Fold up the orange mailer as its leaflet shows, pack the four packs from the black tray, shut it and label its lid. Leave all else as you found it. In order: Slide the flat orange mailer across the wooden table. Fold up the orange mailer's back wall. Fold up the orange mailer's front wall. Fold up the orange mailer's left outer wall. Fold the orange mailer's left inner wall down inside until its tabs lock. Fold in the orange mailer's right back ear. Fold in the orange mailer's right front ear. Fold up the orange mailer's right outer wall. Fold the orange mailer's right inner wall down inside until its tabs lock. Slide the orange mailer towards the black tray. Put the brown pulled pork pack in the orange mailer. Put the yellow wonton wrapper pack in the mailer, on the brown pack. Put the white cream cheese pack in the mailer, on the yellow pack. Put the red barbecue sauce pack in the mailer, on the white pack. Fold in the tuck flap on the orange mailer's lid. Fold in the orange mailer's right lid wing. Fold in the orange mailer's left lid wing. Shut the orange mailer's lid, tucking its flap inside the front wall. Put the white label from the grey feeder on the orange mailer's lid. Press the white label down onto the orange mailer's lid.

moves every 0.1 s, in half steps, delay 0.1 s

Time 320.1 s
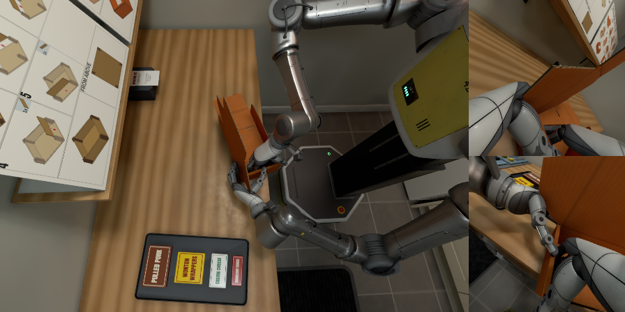C570 R539699305536592485407534485102t509494634i520613634m507610635r488605632e544625404 L518687302526525593595475480086t510502633i524400636m507401635r488400631e614685230

R496498513496520507500e505510511
R494494517493518510500
R494494517490510510500 Li501501499
R495496518484504507500t500498500r500506500
R494496517480500505500i501503499 Lt505467499
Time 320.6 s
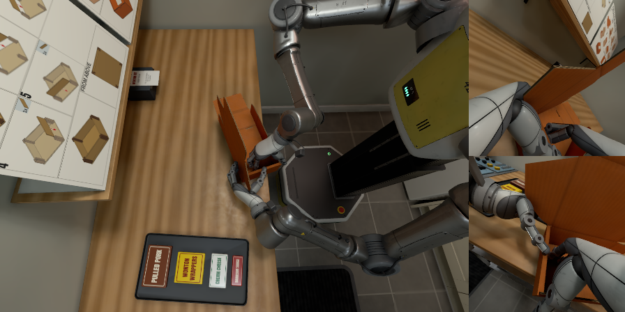C570 R538698307527593474404526494099t509494634i524608636m506610635r488607632e547628410 L518687302526525593595475481085t510502633i525401635m506400636r488400631e614685231

R494496517474496502500t500498500
R493496515470494498500 Li500499500m500504500
R494498514466490494500i501504499 L504530513
R496498513466488494500i501504498e534518561
R497498508476492495500
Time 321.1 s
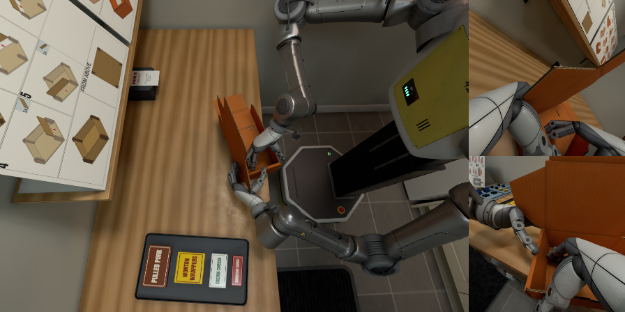C570 R537696310531583453405525481103t509492634i525612635m506610635r488611632e555634426 L518687302526525593595475480085t510501633i525400635m506400636r488400631e614685230

R497500506i501501499
R497502503497500500500i501499500
hold
Ri500499501 Lr501500500
Ri500498501 Lm499504499
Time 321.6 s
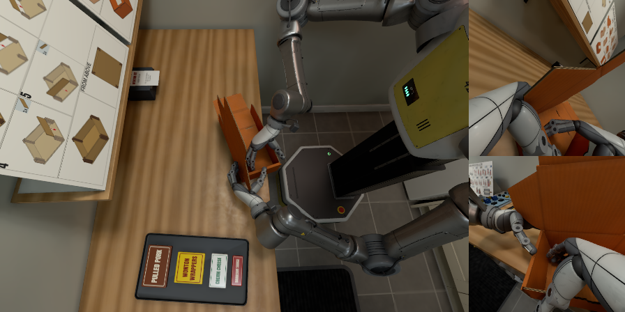C570 R537696310532580450405524479103t509492634i525612634m506610635r488611632e556635428 L518687302526525593595475480085t510501633i525400635m507400636r489400631e614685230

Ri500497501
Ri500498501
R499502501
Lm500504500r499500500
R497502503i500499500
hold
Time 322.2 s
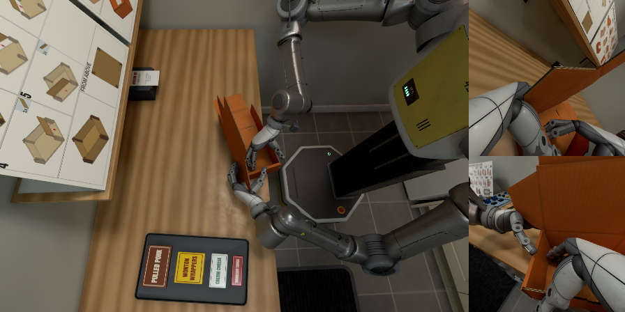C570 R537696310532580450405524479102t509492634i525610636m506610635r488611632e556635428 L518687302526525593595475480085t510501633i525400635m506400635r489399631e614685230

hold
R502500493509496495500 Lm500505501
R505500485516492490500 Lt505469500
R507500479514494492500
R509502480510496496500
